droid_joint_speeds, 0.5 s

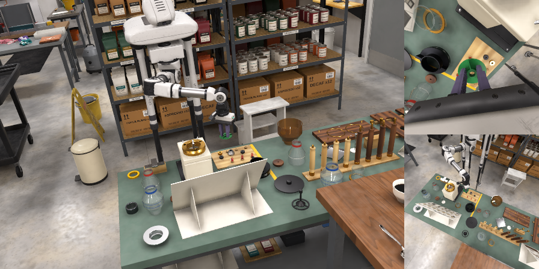R joints 28 102 -97 97 -78 82 -71, 738 180 199, -1 0 -100, -67 -74 1, 23. Torso joints 676. Base. Camera 2341 -200 1117, -87 14 -48, 22 97 -12

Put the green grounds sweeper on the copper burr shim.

[0.37, 0.07, 0.19, -0.15, 0.10, 0.21, -1.03, 1.00, 0.000, 0.000, 0.000, 0.000]
